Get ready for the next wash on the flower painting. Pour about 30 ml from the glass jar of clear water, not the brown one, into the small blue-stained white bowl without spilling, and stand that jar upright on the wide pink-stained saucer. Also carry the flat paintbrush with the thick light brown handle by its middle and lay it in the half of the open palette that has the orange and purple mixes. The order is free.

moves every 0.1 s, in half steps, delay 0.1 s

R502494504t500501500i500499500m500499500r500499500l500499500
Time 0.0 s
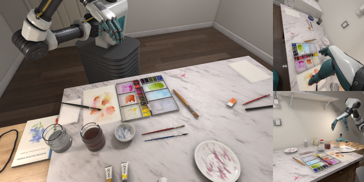C544 R468573410500600500584500446096t515488623i521606624m504606625r487607622l472604602e390570395

R504496501503506500500t500512501i500488501m500488500r500488500l500491505
R510500497508514499500t500512501i500486501l500492504
R513506492514524498500t500514501i500487500m500488500r500489500
R516508489518532496500t500513500i500488500m500488500r500488500l501489503
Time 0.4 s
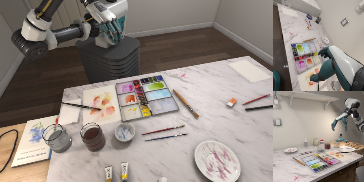C544 R468574409500600504581502441080t515499624i521593625m504595625r488595622l472595607e389569395

R517510488521534496500t500513500i500488500m500488500r500488500l500487502
R515512486521536496500t500512500i500488500m500488500r500489500l500488501
R518514486522536497500t500511500i500489500m500488500r500488500e516512489
R518512486520536497500t500508500i500495500m500495500r500495500e504502498
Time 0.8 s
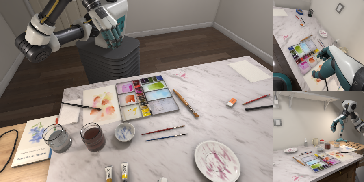C544 R471576407505599516567509426053t515513625i521579625m504582625r488583622l473581610e393572393

R515512486520536497500t500502500i500497500m500495500r500495500l500498499e500498500
R517512488520536497500t500498500m500499500r500497500l500496500e510514493
R519516484521536496500t501508498i500494499m500496499r500497500e523524482
R519514484521536496500t500501500i500499500m500499500l500498500e525528484
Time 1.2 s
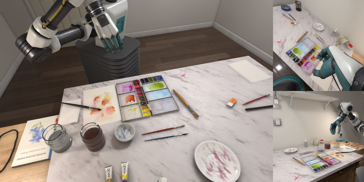C544 R475581403514594530543521412040t515519625i521573625m504574625r488574622l473576609e393572393

R520516487520534497500t500509498i500496499m500497499e508514496
R517514488520536497500t499498500i500502500m500499500e492486504
R517512488520536497500e490484507
R517514488521536496500t500496501i500503501m500501501e500496500
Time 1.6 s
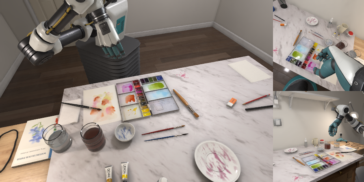C544 R479585400525589539521534408032t515524623i521570625m504572625r488573622l473575609e395574392

R518516486521536496500e513516490
R518518486520536497500e524536485
R518516486520536497500e510514493
R517516488520534497500e508512496
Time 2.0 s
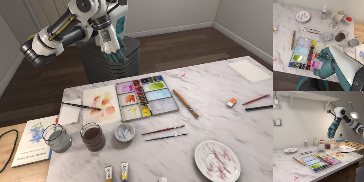C544 R482589397538582543499547412036t515521624i521572626m504573626r488573622l473575609e396576391

R516514489520534497500e528544486
R517514488520534497500e540558483
R520516487520534497500e531542488
R517516488518536499500e516526495
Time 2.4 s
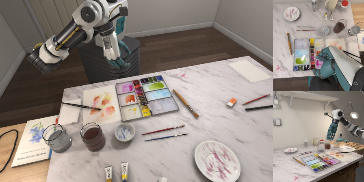C544 R486592394550575544480559422036t515521624i521572626m504573626r488573622l473575609e401583388

R516516489521536498500e512524497
R516516489521536498500e511522498
R517518488521536498500
R517516488520536497500
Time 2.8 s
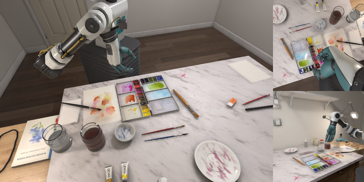C544 R489596391560569541465569437036t515521624i521572626m504573626r488573622l473575609e405589387

R518518489520536497500
R517516488520536497500
R518516489521536498500
R518516489521536498500
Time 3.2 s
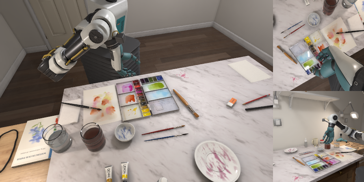C544 R493600388571562534452577458036t515521624i521572626m504573626r488573622l473575609e407593387

R518516489520536500500
R517514490520536500500
R517514490521536498500
R518514489520536497500
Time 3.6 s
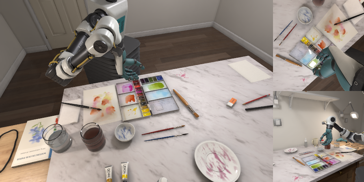C544 R497604385579557523445582484036t515521624i521572626m504573626r488573622l473575609e411599387

R518516489520536500500
R520514490520536500500
R520512490521536498500
R520512490520536500500
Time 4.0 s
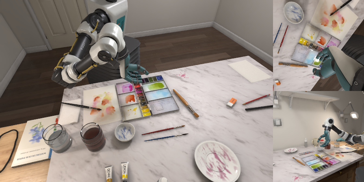C544 R501607381583554511445583510036t515521624i521572626m504573626r488573622l473575609e415605387

R520512490520536500500
R522512491520536500500
R522510491520536500500
R524510491522534501500
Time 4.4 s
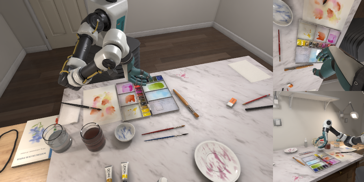C544 R506611378584554495452579538036t515521624i521572626m504573626r488573622l473575609e420609388

R524510491522534501500
R524510491522536501500
R523508492522536501500
R524506491520536503500
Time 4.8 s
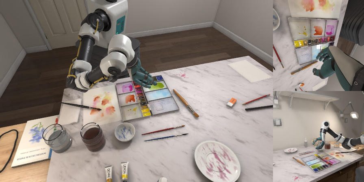C544 R510614375581556485462572558036t515521624i521572626m504573626r488573622l473575609e426614389

R524506491520536503500
R526506492520536503500
R526504492520534503500
R528502493522534504500
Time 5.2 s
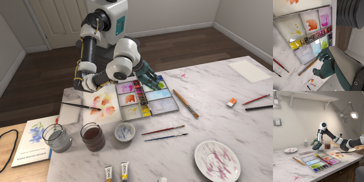C544 R515616373575561474478561576036t515521624i521572626m504573626r488573622l473575609e433617390

R528504493522534504500
R529504494521536506500
R529502494521536506500
R531500496521534506500
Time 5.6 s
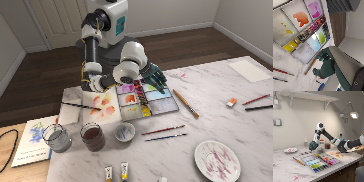C544 R520618370565568466496547588036t515521624i521572626m504573626r488573622l473575609e441619391

R529500494521534506500
R531500496522534507500
R530500497522534507500
R531500498521534508500
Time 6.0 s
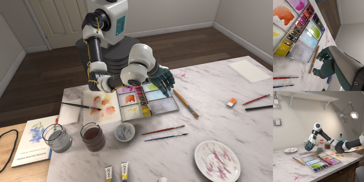C544 R527619369551578463519531593036t515521624i521572626m504573626r488573622l473575609e449620392

R533500500521534508500
R533500502521534508500
R532500504523534510500
R531502506523534510500
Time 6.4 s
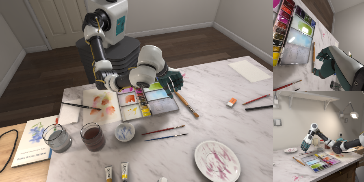C544 R533620368537586465540519590036t515521624i521572626m504573626r488573622l473575609e457619394

R532504507521534508500
R531508508520534510500
R530510510520534510500
R530510510521534508500
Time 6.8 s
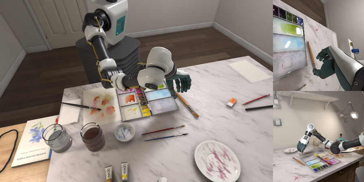C544 R539622369523593472559509580036t515521624i521572626m504573626r488573622l473575609e464618396

R529512512521534508500
R529512514521534508500
R528514513520532510500
R523512512517528508500
